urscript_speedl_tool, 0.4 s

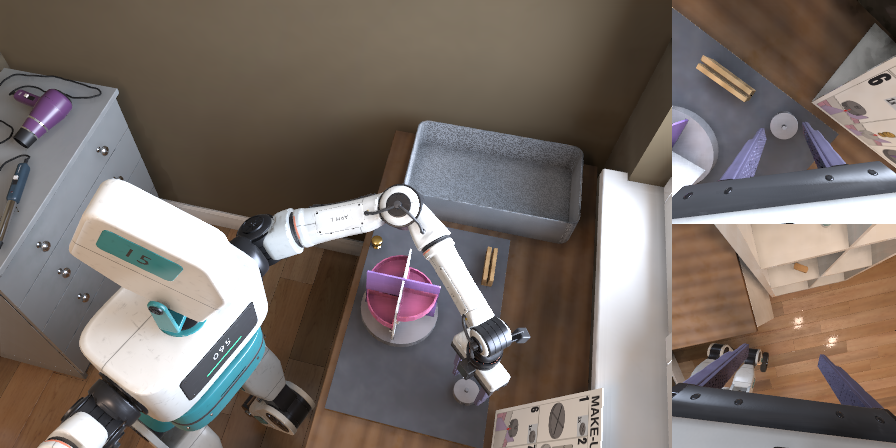R -216 1180 29, 0 100 0, -58 0 -81, 128. L 266 1351 474, 0 100 -1, 50 0 -86, 68. Base. Camera 1418, -2 83 56, 100 2 0

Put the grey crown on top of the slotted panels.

speedl(in_tool([0.000, 0.000, 0.000, 0.00, 0.00, 0.00]), a=5) # right
rq_move(0) # right
speedl(in_tool([0.002, 0.002, 0.049, 0.01, 0.02, 0.00]), a=5) # left
rq_move(92) # left
set_base([0.000, 0.000, 0.000])
